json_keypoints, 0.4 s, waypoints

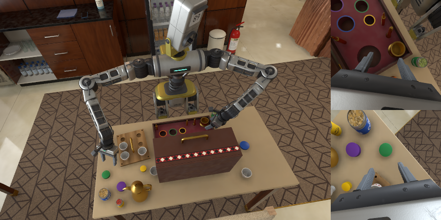R 420 -482 75, 28 -16 -95, -50 -87 0, 66. L 295 155 113, -32 -37 -87, -75 67 0, 69. Base. Camera 950 -186 1105, -64 6 -77, 16 99 -5
{"right": {"points": [386.3, -463.4, 188.7, 441.4, -445.1, 75.2, 398.2, -519.6, 74.9]}, "left": {"points": [333.8, 198.5, 217.8, 261.9, 184.2, 113.0, 328.0, 125.1, 113.2]}, "base": [0.0, 0.0, 0.000]}

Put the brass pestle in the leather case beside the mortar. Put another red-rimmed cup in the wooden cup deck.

{"right": {"points": [418.2, -488.5, 171.8, 487.7, -478.9, 65.4, 444.6, -553.4, 65.3]}, "left": {"points": [410.8, 296.0, 189.6, 341.3, 245.5, 94.8, 422.9, 210.9, 94.9]}}
